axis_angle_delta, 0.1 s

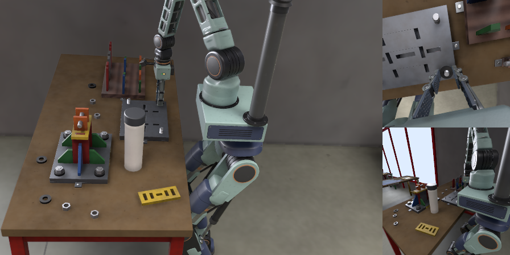R 231 -297 798, 1 -1 -100, 9 -100 1, 36. Base. Camera 347 1423 1839, -13 -82 -56, -99 9 10

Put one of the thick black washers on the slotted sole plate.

position: 0.0 0.0 -1.1; rotation: -0.93 -0.37 -0.05 0.1; gripper: 2.8
base: 0.0 0.0 0.0
